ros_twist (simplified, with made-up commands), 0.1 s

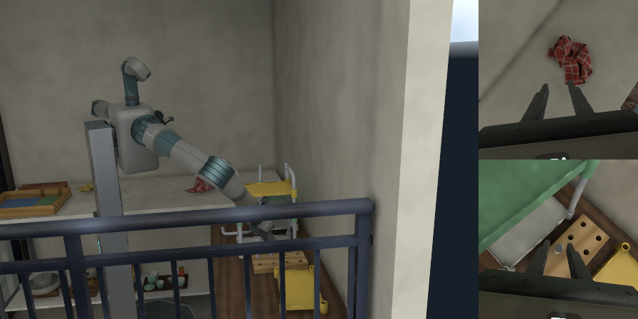R 516 -435 89, 47 15 -87, 29 -96 0, 40. L 371 546 324, 40 17 -90, 41 -91 0, 46. Base. Camera -284 -1939 972, 39 88 -27, 91 -41 -5

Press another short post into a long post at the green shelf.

right_twist: {linear: {x: 0.001, y: 0.003, z: -0.013}, angular: {x: 0.00, y: 0.00, z: 0.00}}
right_gripper: {position: 0.040}
left_twist: {linear: {x: 0.000, y: 0.000, z: 0.000}, angular: {x: 0.00, y: 0.00, z: 0.00}}
left_gripper: {position: 0.046}
cmd_vel: {linear: {x: 0.000, y: 0.000}, angular: {z: 0.00}}
